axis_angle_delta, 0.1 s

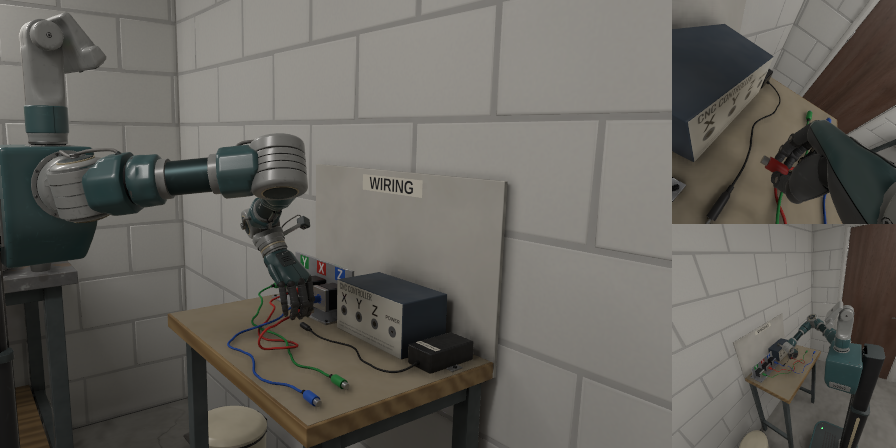R 475 -250 73, 14 -2 -99, -11 -99 1, 11, tips 16 34 124, 22 60 126, 4 59 125, -13 56 122, -28 56 109. Base. Camera -240 -1167 459, 66 74 -16, 75 -66 1

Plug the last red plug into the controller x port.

position: 2.7 -0.4 -0.8; rotation: 0.73 0.14 0.66 0.8; gripper: 0.0; thumb: 0.2 2.1 -0.8; index: -0.1 -1.3 -0.5; middle: 0.1 -0.6 -0.3; ring: 0.0 -0.3 -0.1; little: 0.0 0.1 0.0
base: 0.0 0.0 0.0
